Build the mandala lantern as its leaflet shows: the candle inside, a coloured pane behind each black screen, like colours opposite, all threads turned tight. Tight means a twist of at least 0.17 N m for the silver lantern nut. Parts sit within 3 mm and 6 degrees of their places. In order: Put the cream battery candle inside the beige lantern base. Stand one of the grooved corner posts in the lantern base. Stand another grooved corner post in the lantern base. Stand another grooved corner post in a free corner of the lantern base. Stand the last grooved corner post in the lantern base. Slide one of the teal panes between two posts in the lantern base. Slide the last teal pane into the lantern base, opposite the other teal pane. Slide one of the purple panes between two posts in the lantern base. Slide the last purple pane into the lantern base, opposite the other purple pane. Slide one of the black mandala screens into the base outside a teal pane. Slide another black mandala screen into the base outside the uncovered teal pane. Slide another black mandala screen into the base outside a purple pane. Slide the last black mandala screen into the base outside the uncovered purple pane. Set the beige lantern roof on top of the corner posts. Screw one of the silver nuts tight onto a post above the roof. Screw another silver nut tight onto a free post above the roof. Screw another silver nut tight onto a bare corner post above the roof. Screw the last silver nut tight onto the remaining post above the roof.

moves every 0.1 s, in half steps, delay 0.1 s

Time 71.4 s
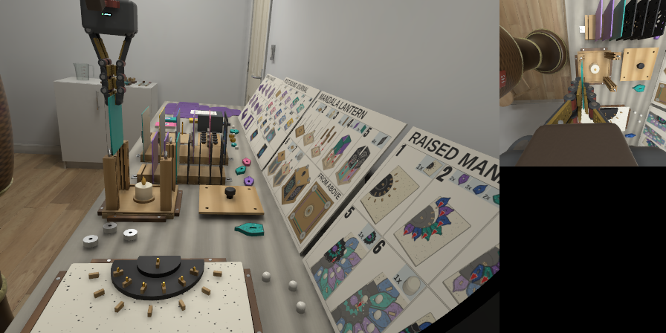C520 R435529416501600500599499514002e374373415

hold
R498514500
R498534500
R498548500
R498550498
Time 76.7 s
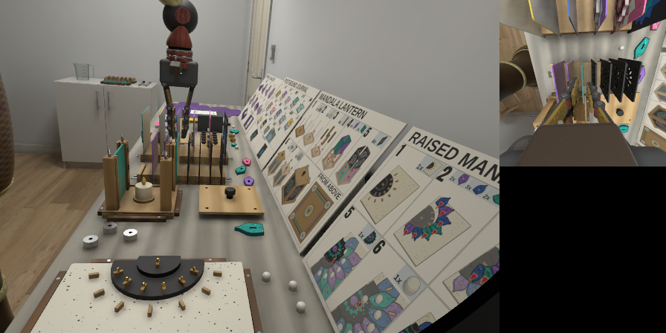C520 R458556459500600500599500513016e401399440

R498514500
R497502497
hold
R497496497500500500484
hold
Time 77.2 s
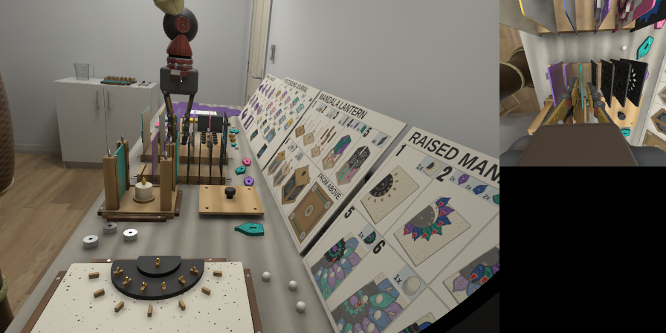C520 R459560459500600500599500513016e403402440

hold
R498496500
hold
hold
hold
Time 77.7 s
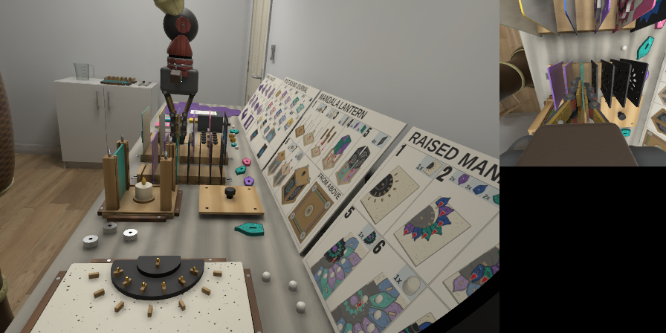C520 R459560459500600500599500513002e403402441

hold
hold
hold
hold
hold
R498476500
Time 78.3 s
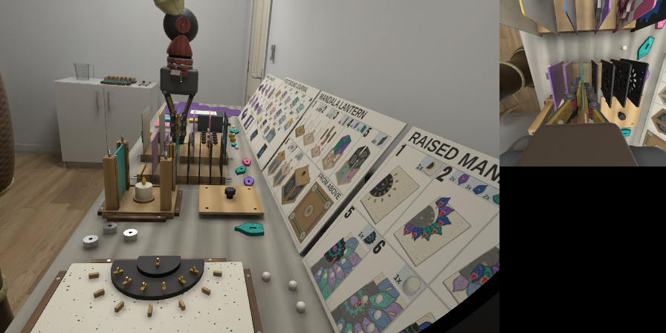C520 R459560459500600500599500513002e403403440

R498456500
R498432498
R497418497
R497412497
R497412497
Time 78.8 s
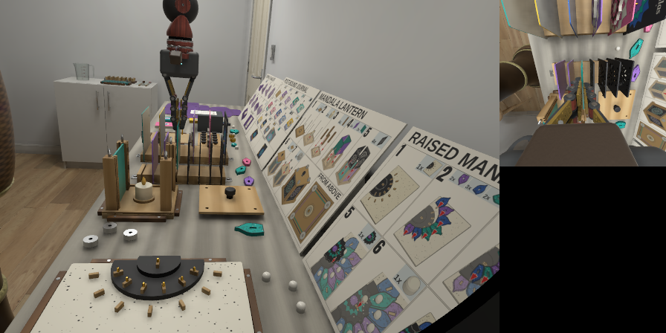C520 R459547459501600500599499513002e397394438

R500412500
R498412500
R497414495
R499416485
R499434455
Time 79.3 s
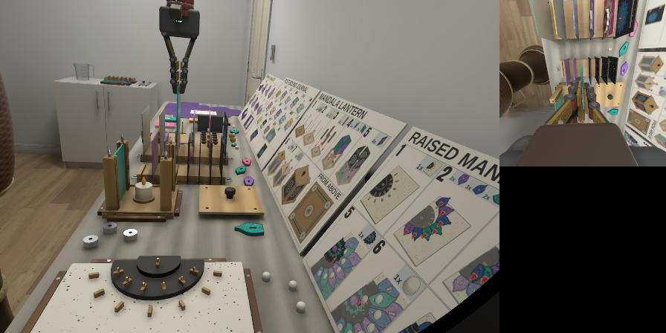C520 R459521459501600500599499513002e384379433

R501454427
R502476406500500500500
R504490396
R502500396
R501504400
